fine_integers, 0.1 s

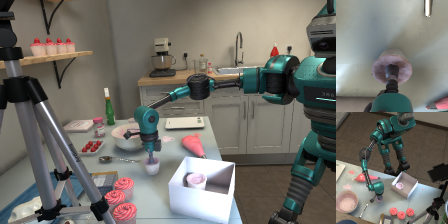R 519 -439 40, 0 0 -100, -74 -67 0, 0. Camera 958 201 477, -61 -73 -30, -75 66 -7
51931,-43878,4006,-28664,12801,-46,0

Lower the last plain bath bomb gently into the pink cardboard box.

51930,-43880,5706,-28661,12806,-66,0
